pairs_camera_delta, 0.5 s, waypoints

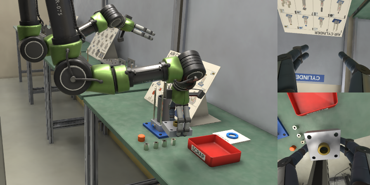R 128 114 1101, -4 95 30, 24 31 -92, 73, tips 0 -45 145, 12 45 147, -12 45 147. L 34 -275 1539, 81 29 51, -43 -29 85, 80, tips 0 49 146, 12 -48 147, -12 -48 147. Base. Camera 569, 4 -95 -30

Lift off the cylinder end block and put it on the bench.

R: position x=+2 y=+109 z=+19 rotation rx=-0.2 ry=+0.1 rz=-0.3 grip=-15 thumb thumb_x=+0 thumb_y=+37 thumb_z=-10 index index_x=+0 index_y=-32 index_z=-6 middle middle_x=+0 middle_y=-31 middle_z=-6 | L: position x=+0 y=+0 z=+0 grip=+1 thumb thumb_x=+0 thumb_y=+0 thumb_z=+0 index index_x=+0 index_y=+0 index_z=+0 middle middle_x=+0 middle_y=+0 middle_z=+0 | base forward=+0 left=+0 turn_left=+0.0
